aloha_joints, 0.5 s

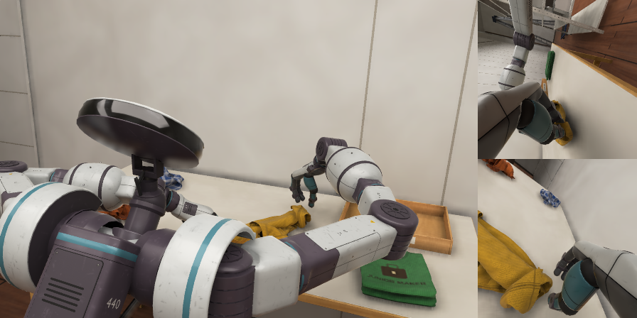R joints 125 35 -76 72 92 -64 -28, 962 -140 874, 12 -8 -99, 50 86 -1, 41, tips 21 28 153, 30 89 155, 6 89 155. L joints 122 64 -88 143 43 -42 -4, 621 75 856, 72 -5 -69, -3 99 -10, 0, tips 21 -44 154, 29 -64 155, 5 -63 154. Torso joints 234. Base. Camera -501 -500 1487, 88 38 -30, 40 -91 3
[2.134, 1.123, -1.534, 2.489, 0.754, -0.733, -0.075, 0.00, 0.021, -0.044, 0.154, 0.029, -0.064, 0.155, 0.005, -0.063, 0.154, 2.177, 0.612, -1.326, 1.252, 1.609, -1.116, -0.493, 0.34, 0.021, 0.028, 0.153, 0.030, 0.089, 0.155, 0.006, 0.089, 0.155, 0.234, 0.000, 0.000, 0.000]

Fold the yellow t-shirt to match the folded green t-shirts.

[2.134, 1.123, -1.534, 2.489, 0.755, -0.733, -0.075, 0.00, 0.023, -0.067, 0.146, 0.029, -0.047, 0.149, 0.006, -0.057, 0.152, 2.204, 0.604, -1.291, 1.213, 1.657, -1.186, -0.505, 0.34, 0.021, 0.028, 0.153, 0.030, 0.089, 0.155, 0.005, 0.089, 0.155, 0.234, 0.000, 0.000, 0.000]
